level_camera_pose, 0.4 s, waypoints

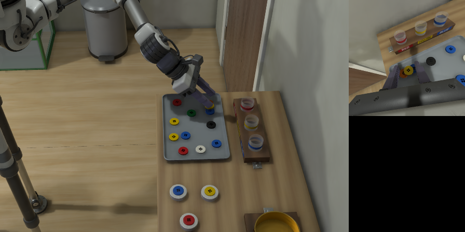R 103 929 981, 70 70 -14, -20 0 -98, 40. Base. Camera 975, 0 72 70, 100 0 0
R526732495570570486480500402040 B500500500

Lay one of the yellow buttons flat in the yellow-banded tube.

R526736495570570486480501402022
